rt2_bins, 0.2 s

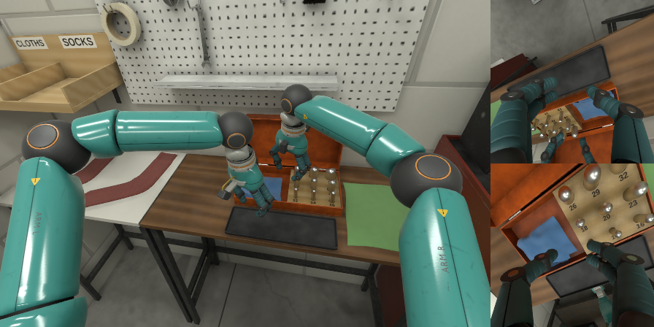R 652 -56 121, 14 5 -99, -50 -86 -12, 42, tips 0 -30 146, 12 29 146, -12 29 147. L 500 30 128, 13 -7 -99, 52 85 1, 42, tips 0 30 146, 12 -29 147, -12 -29 146. Base. Camera 65 -59 596, 78 17 -61, 16 -98 -7

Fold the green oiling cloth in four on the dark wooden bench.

0 128 123 127 121 129 152 169 128 128 128 128 128 128 128 128 128 116 112 126 129 136 153 169 128 128 128 128 128 128 128 128 128 128 128 128
